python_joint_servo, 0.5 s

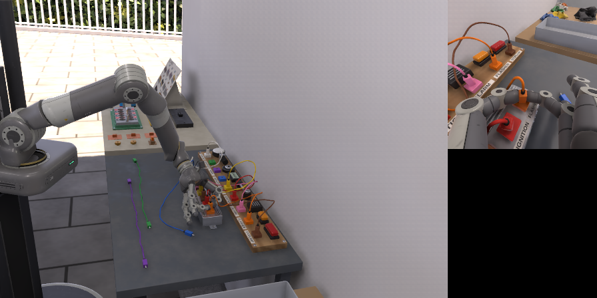R joints -12 60 32 103 101 -92 88, 664 175 64, 68 -52 -52, -61 -79 -1, 7, tips 0 -16 157, 30 95 176, 0 14 160, -30 95 176. Torso joints 773. Base. Camera 910 -1108 863, -15 91 -39, 98 19 6
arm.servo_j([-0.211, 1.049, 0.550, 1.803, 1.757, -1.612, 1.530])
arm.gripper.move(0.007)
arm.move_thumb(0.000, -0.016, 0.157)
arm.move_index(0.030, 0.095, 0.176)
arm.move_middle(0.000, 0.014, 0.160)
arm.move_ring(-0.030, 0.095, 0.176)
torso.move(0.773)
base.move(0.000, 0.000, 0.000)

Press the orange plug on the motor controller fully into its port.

arm.servo_j([-0.224, 1.048, 0.541, 1.804, 1.763, -1.628, 1.541])
arm.gripper.move(0.000)
arm.move_thumb(0.000, -0.002, 0.147)
arm.move_index(0.030, 0.102, 0.173)
arm.move_middle(0.000, -0.012, 0.142)
arm.move_ring(-0.030, 0.103, 0.172)
